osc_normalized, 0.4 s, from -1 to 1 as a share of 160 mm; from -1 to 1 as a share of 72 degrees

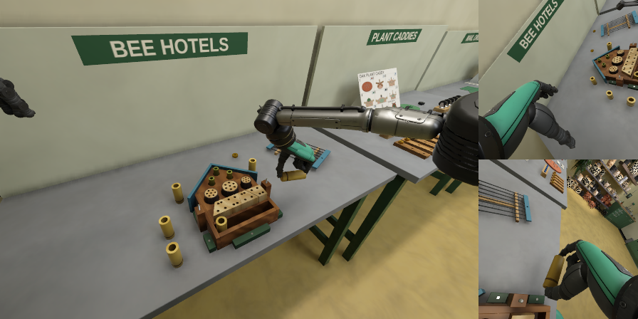R 568 -216 144, 0 1 -100, 11 -99 -1, 48, tips 15 4 125, 16 90 126, 6 45 63, -10 42 56, -22 42 51. L 410 331 397, 0 0 -100, -99 16 0, 96, tips 15 12 123, 21 -106 124, 4 -106 125, -13 -107 122, -28 -104 102. Base. Head -5 31. Camera 132 -8 521, 80 -8 -59, -9 -100 1

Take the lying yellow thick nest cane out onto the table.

[0.214, -0.390, -0.088, 0.004, -0.001, -0.141, 0.33, 0.000, 0.000, 0.000, 0.000, 0.000, 0.000, 0.000, 0.000, 0.000, 0.000, 0.000, 0.000, 0.000, 0.000, 0.000, 0.000, 0.000, 0.000, 0.000, 0.000, 0.000, -1.00, 0.000, 0.000, 0.000, 0.000, 0.000, 0.000, 0.000, 0.000, 0.000, 0.000, 0.000, 0.000, 0.000, 0.000, 0.000, 0.000, 0.000, 0.000, 0.000, 0.000]
